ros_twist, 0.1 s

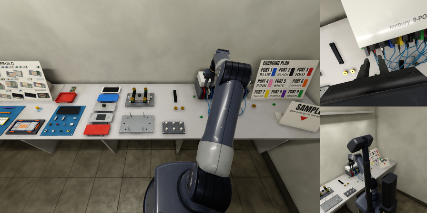R 684 -189 945, 8 0 -100, 0 -100 0, 26. Base. Head 0 52. Camera 17 153 1541, 61 0 -79, 0 -100 0

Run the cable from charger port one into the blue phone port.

twist: {linear: {x: -0.003, y: -0.003, z: 0.000}, angular: {x: 0.00, y: 0.00, z: 0.00}}
gripper: {position: 0.026}
cmd_vel: {linear: {x: 0.000, y: 0.000}, angular: {z: 0.00}}
head: {pan: 0.00, tilt: 0.00}
